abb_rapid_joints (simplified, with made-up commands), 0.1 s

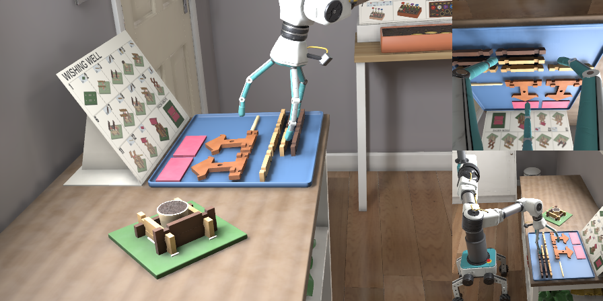R joints 70 85 -79 128 70 -72 -11, 496 -421 877, 26 -2 -97, 52 84 13, 148, tips 0 -80 199, 69 40 200, -70 40 199. Torso joints 331. Base. Camera 315 948 1383, 20 -90 -38, -98 -18 -10
MoveAbsJ [70.4,85.2,-79.0,128.2,69.6,-72.2,-11.3], v10, fine, tool0;
g_MoveTo 148.0;
Set_thumb [0.0,-80.3,199.4];
Set_index [69.5,40.4,199.6];
Set_middle [-69.8,40.3,199.3];
Set_torso [331.4];
Set_base [0.0,0.0,0.0];

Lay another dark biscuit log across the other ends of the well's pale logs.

MoveAbsJ [68.6,86.9,-80.0,127.2,68.5,-68.8,-14.5], v150, fine, tool0;
g_MoveTo 148.2;
Set_thumb [0.0,-80.4,199.3];
Set_index [69.6,40.7,198.9];
Set_middle [-69.7,40.5,199.0];
Set_base [0.0,-0.1,0.0];
